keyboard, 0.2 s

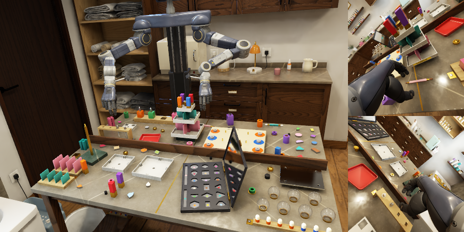R -391 579 1435, 0 100 -4, 0 -4 -100, 27, tips 15 26 124, 24 68 126, 6 68 125, -10 40 66, -21 39 60. L 118 637 1542, -2 100 -4, 11 4 99, 47, tips 15 -16 124, 24 -78 125, 6 -78 125, -10 -40 66, -21 -40 59. Base. Camera 752, -4 40 91, 100 9 0

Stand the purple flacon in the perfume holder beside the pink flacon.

L> d46 r3 s12 q4 z3 thumb 0 2 0 index 0 -1 0 middle 0 -2 0
